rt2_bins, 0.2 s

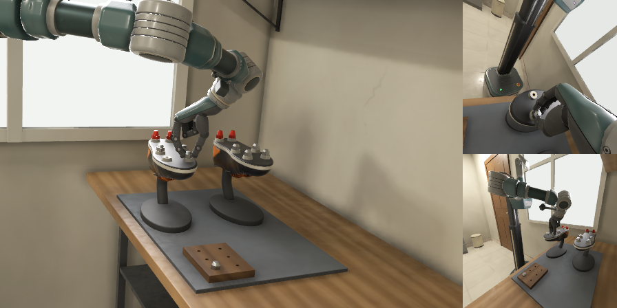R 460 -301 199, 0 -1 -100, -55 84 -1, 9, tips 10 34 124, 23 58 125, 5 59 126, -10 43 56, -22 42 51. Base. Camera -384 -1273 533, 69 68 -25, 72 -69 10

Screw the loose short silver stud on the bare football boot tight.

0 128 129 129 128 128 87 255 128 128 128 128 128 128 128 128 128 128 128 128 128 128 128 128 128 128
